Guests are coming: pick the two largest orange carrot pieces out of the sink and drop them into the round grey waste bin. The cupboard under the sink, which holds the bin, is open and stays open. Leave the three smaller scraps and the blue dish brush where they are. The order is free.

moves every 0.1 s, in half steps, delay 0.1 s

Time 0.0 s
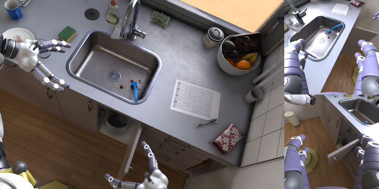C565 R534813291446556562573496568202t529383735i529616735m471616735r471384735e576845152 L444792409581559506509499400202t529617735i529383734m471383734r471617734e325849398

hold
R500496500 L500496500
R500486500e502480493 L500486500e514494504
R500474500e505462488 L500474500e525484505
R500460500e505448488 L500460500e523472506
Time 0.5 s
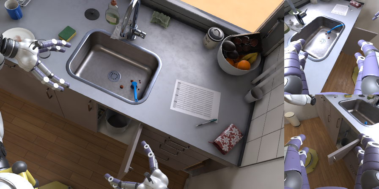C565 R534810292446556562573496568202t529383735i529616735m471616735r471384735e576844152 L444790409581558506509499400202t529617735i529383734m471383734r471617734e327849398

R499452498e504444492 L500454500e519460507
R499446498e505442494 L500448500e516452510
R500454500e503448497 L500452500e511454507
R500458500e501454496 L500456500e509458503
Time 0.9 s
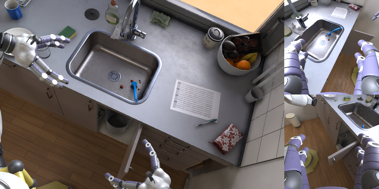C565 R534801291446556562573496568202t529383735i529616735m471616735r471384735e577832150 L444781409581558506509498400202t529617735i529383734m471383734r471617734e331841400

R500460500e499456496 L500460500e509462501
R500456500e501454496 L500458500e509462501
R500458500e501454496 L500458500e509460501
R501458502e501454496 L500458500e509460501
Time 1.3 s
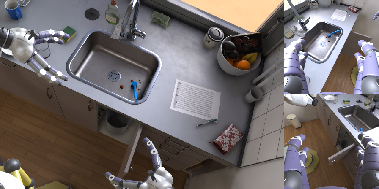C565 R533791291446556562573496568202t529383735i529616735m471616735r471384735e577822149 L444771409581559506509498400202t529617735i529383734m471383734r471617734e333833400

R502460499e501456496 L500458500e509462501
R502456499e501454496 L500456500e507460502
R502456499e501454496 L500458500e507460502
R500460500e501456496 L502462499e508464500
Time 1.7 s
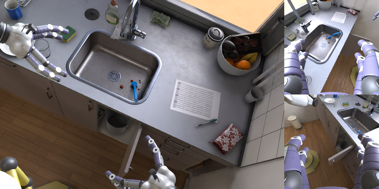C565 R534782291446556562573496568202t529383735i529616735m471616735r471384735e577812149 L444761409581559506509498400202t529617735i529383734m471383734r471617734e335824401

R500462500e501456496 L502460499e511464501
R500462500e501458496 L500462500e510466499
R500470500e498462492 L500470500e511474496
R500484500e500476494 L500484500e511488496
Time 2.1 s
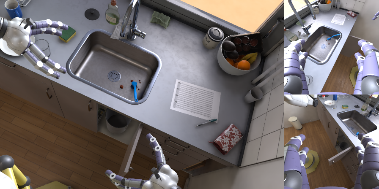C565 R534774291446556562573496568202t529383735i529616735m471616735r471384735e578802148 L444753409581559506509499400202t529617735i529383734m471383734r471617734e337816401

hold
hold
hold
hold
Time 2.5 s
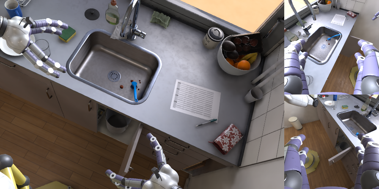C565 R534773291446556562573496568202t529383735i529616735m471616735r471384735e577799147 L444753409581559506509498400202t529617735i529383734m471383734r471617734e338815400

hold
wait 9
L515510502497502499500t500488500i500512500m500512500r500488500e485504492
L534522502494506495500e472508484
L551534503492510494500t500490500i500511500m500511500r500489500
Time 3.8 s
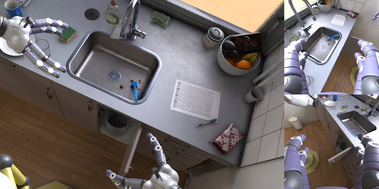C565 R534773291446556562573496568202t529383735i529616735m471616735r471384735e577799147 L444752409581558506509498400202t529616735i529384735m471384735r471616735e337815400

L566542505489512491500t500494500i500511500m500511500r500489500e524542484
L587548504488516489500t500495500i500511500m500511500r500489500e542548487
L600548505486518490500t500494500i500511500m500511500r500489500e541538491
L606542505487518492500t500493500i500511500m500511500r500489500e536516501
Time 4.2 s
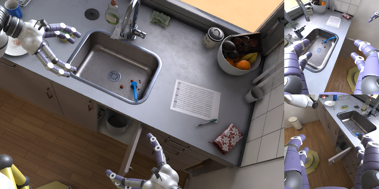C565 R534773291446556562573496568202t529383735i529616735m471616735r471384735e577799147 L457760409583555496500491400175t529602735i529401735m471401735r471599735e339820397

L608530504487518493500t500492500i500511500m500511500r500489500e537498512
L611518501489516497500t500492500i500511500m500511500r500489500e540472527
L613506500490516501500t500492500i500511500m500511500r500489500e546450540
L593490496495510504500t500491500i500511500m500511500r500489500e540440542
